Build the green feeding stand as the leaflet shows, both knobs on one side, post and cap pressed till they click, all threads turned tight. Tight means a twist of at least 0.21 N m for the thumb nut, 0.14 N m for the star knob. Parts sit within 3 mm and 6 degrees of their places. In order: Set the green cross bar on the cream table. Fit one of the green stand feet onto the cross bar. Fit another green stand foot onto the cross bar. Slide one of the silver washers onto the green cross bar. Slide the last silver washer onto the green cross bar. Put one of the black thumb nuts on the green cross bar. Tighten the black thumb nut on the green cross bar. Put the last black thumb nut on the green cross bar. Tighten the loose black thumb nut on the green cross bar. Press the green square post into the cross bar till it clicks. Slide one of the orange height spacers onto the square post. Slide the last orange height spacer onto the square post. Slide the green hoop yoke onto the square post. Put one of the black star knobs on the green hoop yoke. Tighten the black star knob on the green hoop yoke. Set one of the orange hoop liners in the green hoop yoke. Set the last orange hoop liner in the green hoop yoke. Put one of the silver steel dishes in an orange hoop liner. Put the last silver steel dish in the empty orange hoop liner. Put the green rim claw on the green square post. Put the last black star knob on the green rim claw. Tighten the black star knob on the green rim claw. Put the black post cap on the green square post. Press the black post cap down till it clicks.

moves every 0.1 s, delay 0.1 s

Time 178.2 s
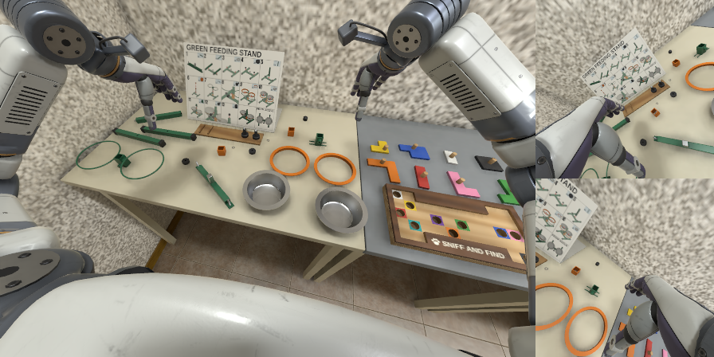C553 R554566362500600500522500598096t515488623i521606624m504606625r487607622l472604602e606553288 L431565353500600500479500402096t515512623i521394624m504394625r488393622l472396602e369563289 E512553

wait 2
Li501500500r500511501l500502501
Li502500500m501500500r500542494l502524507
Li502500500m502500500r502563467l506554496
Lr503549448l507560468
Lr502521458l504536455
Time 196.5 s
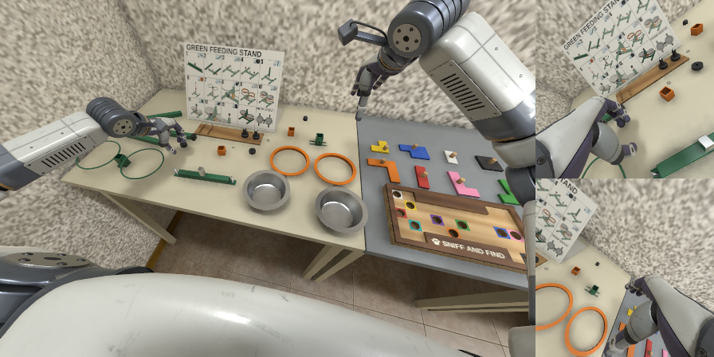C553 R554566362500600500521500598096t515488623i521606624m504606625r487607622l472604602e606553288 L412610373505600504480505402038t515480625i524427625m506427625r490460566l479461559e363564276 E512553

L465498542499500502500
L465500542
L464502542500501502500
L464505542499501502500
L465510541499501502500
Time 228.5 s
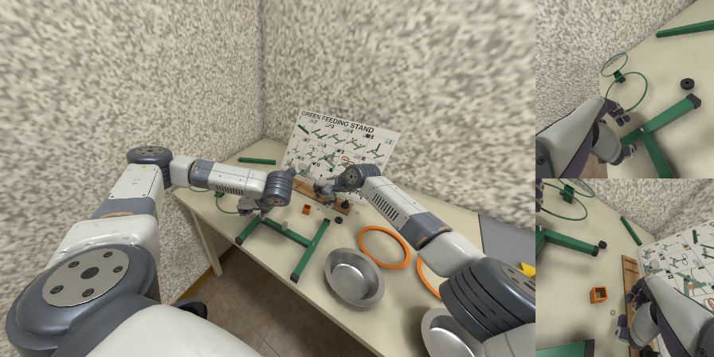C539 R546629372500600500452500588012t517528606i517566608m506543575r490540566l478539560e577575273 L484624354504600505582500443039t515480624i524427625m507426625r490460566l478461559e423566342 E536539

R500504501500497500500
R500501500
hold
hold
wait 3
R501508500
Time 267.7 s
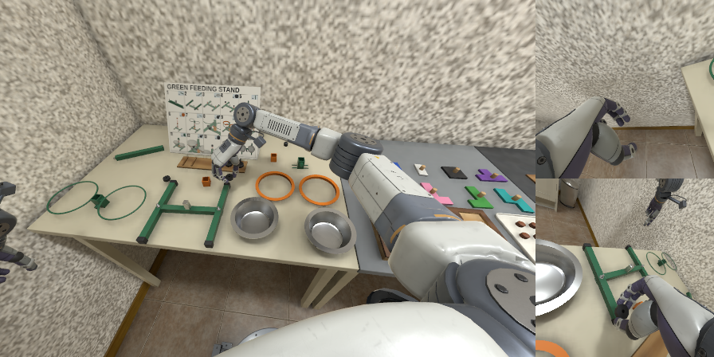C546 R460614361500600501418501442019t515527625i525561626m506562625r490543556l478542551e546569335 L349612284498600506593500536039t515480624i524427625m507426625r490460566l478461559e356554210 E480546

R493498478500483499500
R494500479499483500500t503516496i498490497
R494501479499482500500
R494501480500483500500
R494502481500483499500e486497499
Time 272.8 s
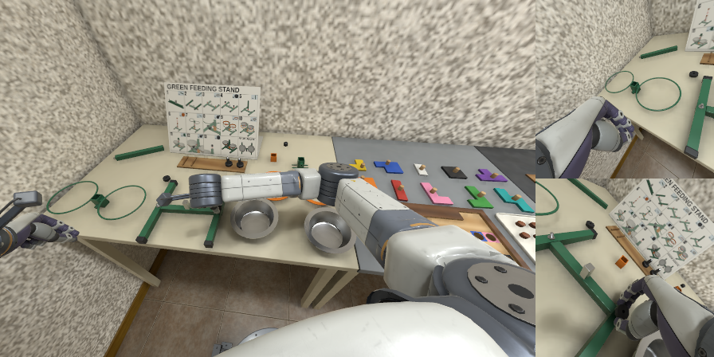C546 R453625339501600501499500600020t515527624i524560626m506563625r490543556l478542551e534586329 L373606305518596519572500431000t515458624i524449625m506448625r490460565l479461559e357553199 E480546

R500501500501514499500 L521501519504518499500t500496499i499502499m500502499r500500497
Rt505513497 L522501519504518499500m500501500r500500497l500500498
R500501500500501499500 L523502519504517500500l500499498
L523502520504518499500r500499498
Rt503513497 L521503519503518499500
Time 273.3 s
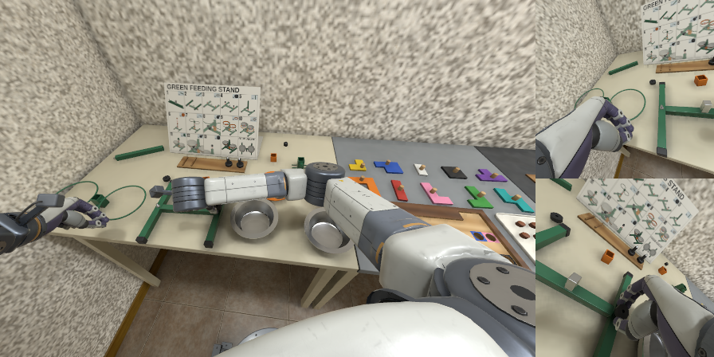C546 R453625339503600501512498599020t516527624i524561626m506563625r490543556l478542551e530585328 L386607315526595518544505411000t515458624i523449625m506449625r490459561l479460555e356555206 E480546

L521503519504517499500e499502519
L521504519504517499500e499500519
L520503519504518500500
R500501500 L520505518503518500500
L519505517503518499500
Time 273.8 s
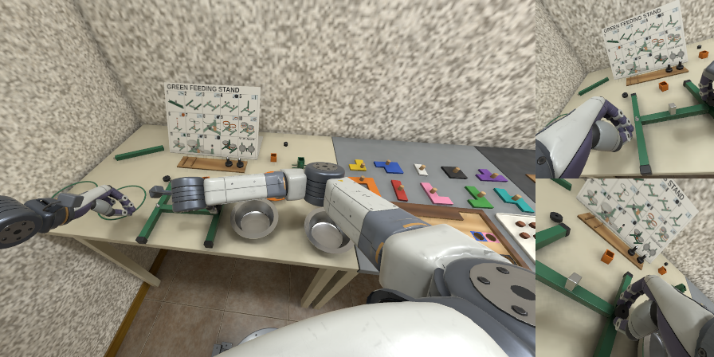C546 R453625339503600501512498599020t516527624i524561626m506563625r490543556l478542551e530585328 L398609325532594514512511401000t515458624i523449625m506449625r490459561l479459555e356556217 E480546

L518505517504518499500
L517506516504518499500
L517506515504518499500
L516506514504517500500
L515507513504518500500
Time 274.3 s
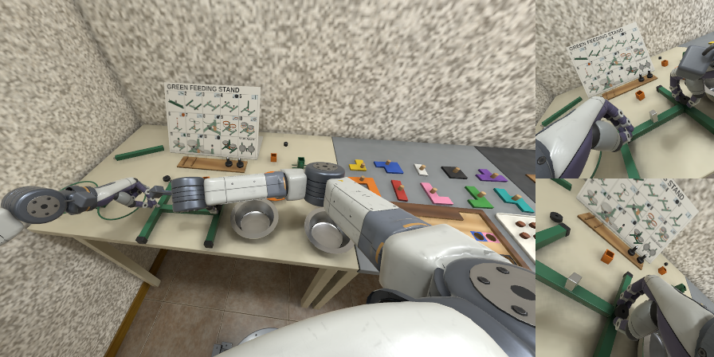C546 R453625339503600501512498599020t516527624i524561626m506563625r490543556l478542551e530585328 L408612334537592509479517404000t515458624i523449625m506449625r490459561l479459555e357560230 E480546

L513507513504518499500
L512508511503518499500
L510509509504518500500e508513520
L508509508504518500500
L506509507504518500500
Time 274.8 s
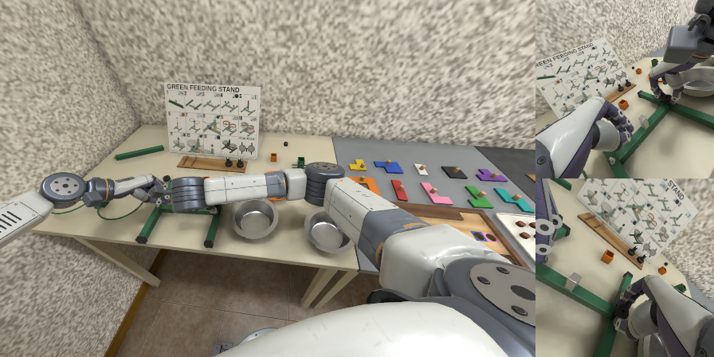C546 R453624339503600501512498599020t516527624i524561626m506563625r490543556l478542551e530585328 L414616339540592501448524418000t515458624i523449625m506449625r490459561l479459555e362568241 E480546

L505509505504518500500
L503508503503515500500
L502506502502511499500
L501503501501506500500
L500501500
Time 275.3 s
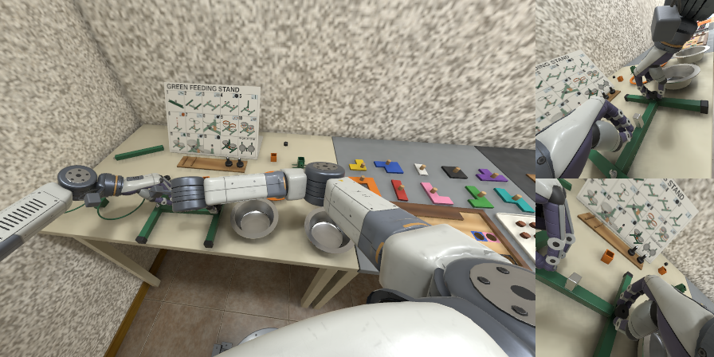C546 R453624339503600501512498599020t516527624i524561626m506563625r490543556l478542551e530585328 L416620341541591496430528434000t515458624i523449625m506449625r490459561l479459555e367574249 E480546

Rt502513497 L499501500500500500500
hold
Rt501511498i499493498m500496499
Rt501505499i499497499m500498499e501496502 L500501500
R500501500500499500500t500499500i500501500m500501500 L500503500
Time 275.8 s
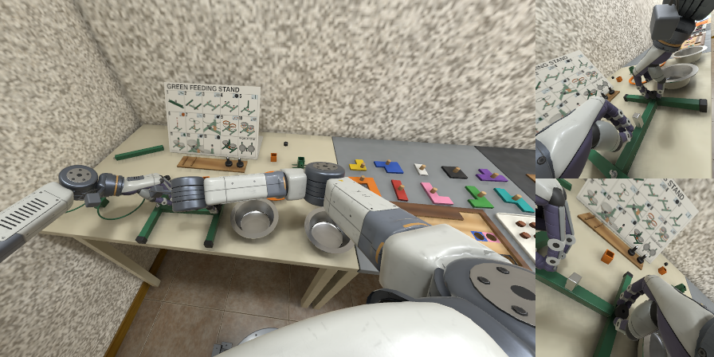C546 R453624339503600501512498599020t515527624i524561626m506563625r490543556l478542551e530584329 L416620341541591496430528434000t515458624i523449625m506449625r490459561l479459555e367574249 E480546

R500501500500498500500t500497500i500503500m500503500e502491504 L500507500
R500501500500497500500t501496500i500505500m500505500e503489505 L500509500
R500500501499481500500t500492500i500512500m500510500r500500503l501498502e516489507 L500509500
R499499501498461500500t500496500i500510500m500507500r500499504l501498503 L500509500
R500499500499450499500t499499500i500505500r500498507l500498506 L501509500
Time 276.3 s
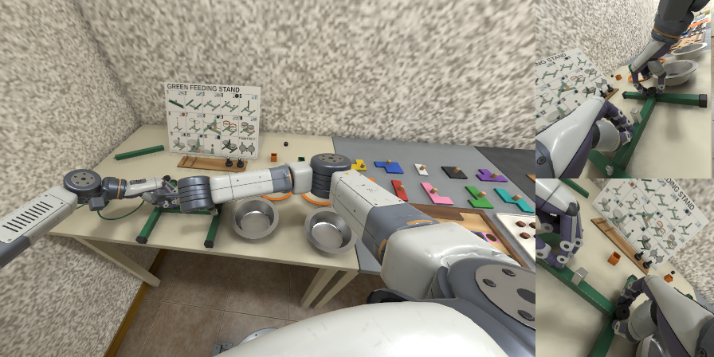C546 R453625339503600501481500598038t515520624i524573626m506572625r490542558l479540553e538579332 L416625340541591496430528434000t515458624i523449625m506449625r490459561l479459555e368576249 E480546

R501499500499447500500 L501509500
R500499499498447500500r500500503l500500503 L500508500t501496499i500503500m500502500
R500499500498447500500r500500502l501500502 L500510500t501492497i499505498m500504498
R500500502499450500500r500500502 L500511500t501490496i498507497m500505498r500499498l500500498
R499500502499456500500l500500502 Lr500499497
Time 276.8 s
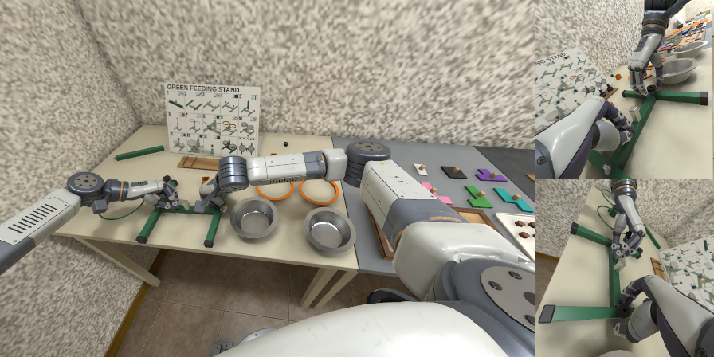C546 R453625339504600502408503539038t515521624i524573626m506573625r490541565l479539558e556572334 L415626341541591497431529434000t515456623i524449625m506450624r490458560l478459554e368577250 E480546

R499499502498459500500r500500502l500500501 Ll500499498
R499499502498460501500 Lr500499498l500499498
R499500502498460501500 Li499506498r500499498
R499501502499459500500
R499501501499455499500
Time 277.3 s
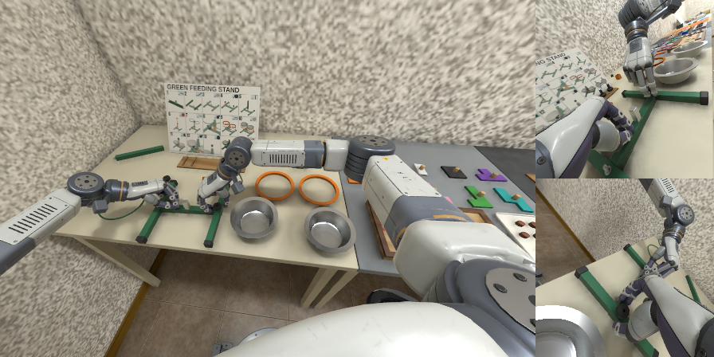C546 R453624339503600502406503465038t515521624i524573626m506573625r490541566l479539559e553571335 L415626341541591497431529434000t515456623i524450625m506450623r490457556l478458551e367577250 E480546

R499500501499451499500
R499500501498448499500e454498499
R499501501498447499500t500505500i500493500m500495500
R499500501499447499500
R499500501499455499500t500505500i499492499m500495500
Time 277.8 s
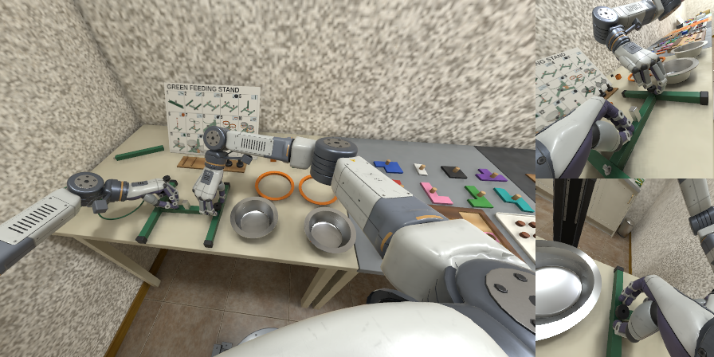C546 R453624339502600501475502403029t515524624i524568626m506569626r490541566l479539559e528570333 L415626341541591497431529434000t515456623i524450625m506450623r490457556l478458551e368577250 E480546

R499501502500476499500t500505500i499492499m500495500
Rt500499500m500495500
R500501502500501499500i500495500m500494500
Ri500501500m500494500
R499501502500502500500t500503499i500499499m500499499
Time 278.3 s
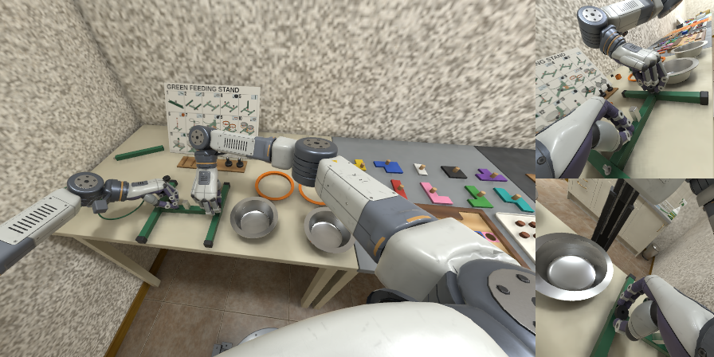C546 R453624339503600501495501400023t515524625i524561626m506562626r490541566l479539559e522569332 L415626341541591497431529434000t515456623i524450625m506450624r490457556l478458551e368577250 E480546

R499501502501510500500t500508499i500497499m500498498r500500498l500500499e512499503
R499502502501529500500t500511498i499495499m500496498r500500497l501500497
R499501502501546501500t501510498m499494498e547504509
R500501502501552501500t501510498i499495499r500500497l501501497
R500502502501552501500t501511497i499494498m499493497r500500497
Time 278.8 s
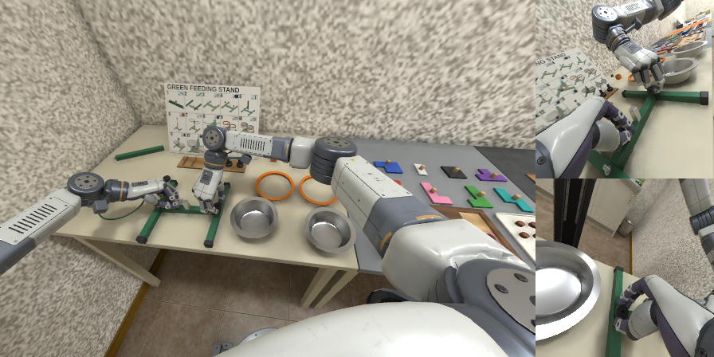C546 R453624339503600502440503420020t515527624i524561626m506563626r491541563l479539556e539571335 L415626341541591497431529434000t515456623i524450625m506450623r490457556l478458551e367577250 E480546

R499502502501550501500l500500498
R499501503501548501500m500493497r499500497l500500498e535491501
R500501502501545501500
R500501502501541501500t502510498r500501497l500501498e519496499
R500501502501540500500
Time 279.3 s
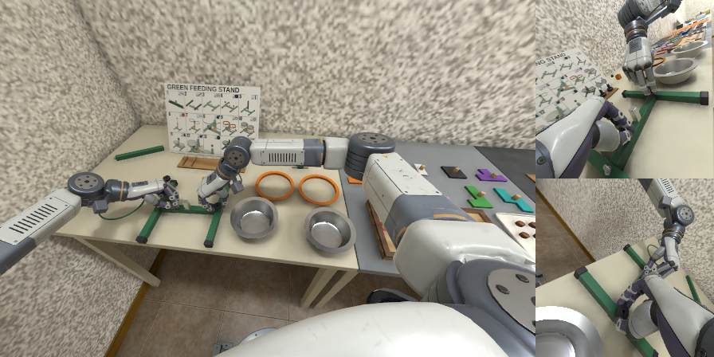C546 R453624339503600501400503494020t514528624i524561625m506564625r490541559l479540553e556568335 L416626341541591497431529434000t515456623i524450625m506450623r490457556l478458551e368577250 E480546

R500502502501540500500
R500502502502541500500r500501498l500501498
R501502502502545500500
R501502502502550500500
R500502502502553500500
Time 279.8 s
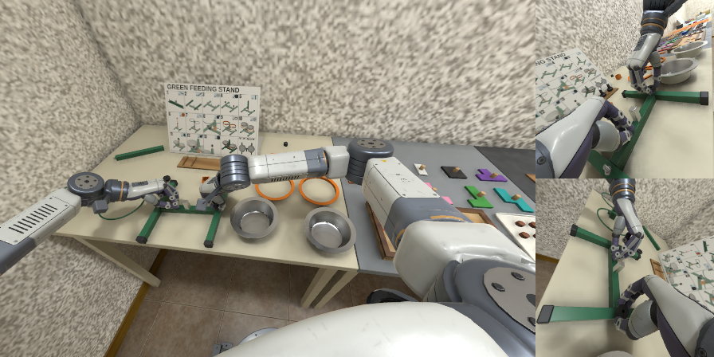C546 R453624339502600501428501569020t516528624i524562625m506564626r490542556l478542551e552574334 L416626341541591497431529434000t515456623i524450625m506450623r490457556l478458551e368577250 E480546

R500501502502554499500
R501501501502554499500e452514493
R501502501502553499500t500509498i499492498r499501500e453509492
R501501501501536499500
R501501500501514499500
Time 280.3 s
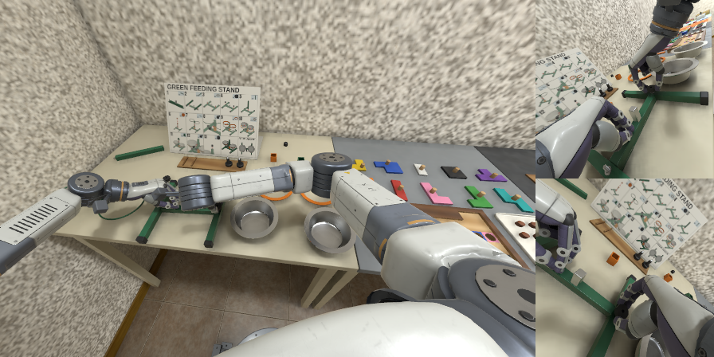C546 R453624340501600501509499600020t516528624i524561626m506564625r490543556l478542551e532580331 L416626341541591497431529434000t515456623i524450625m506450624r490457556l478458551e368577250 E480546

Re496498500
hold
hold
Rt500508498i498494498m500494498
R500501501499499498500t500503499i499497499m500498499
R500501501499498499500t500499500i500501500m500501500
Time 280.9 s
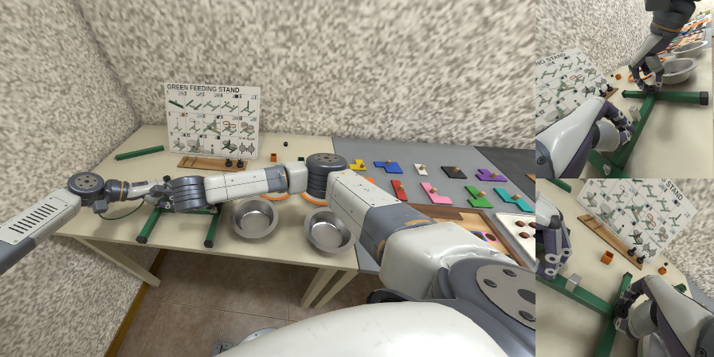C546 R453624339501600502512498599020t516528624i524561626m506564626r490543556l478542551e530580331 L416626341541591497431529434000t515456623i524450625m506450623r490457556l478458551e368577250 E480546

R500502501500495499500t500497500i500503500m500503500
R500502501500477499500t500496500i500505500m500504500
R500501501499457499500t500492500i500512500m500508500r500499502l500499503e538485510
R500500501498448499500t500496500i500509500r500498506
R500501501498447499500t499498500r500499505l501498506
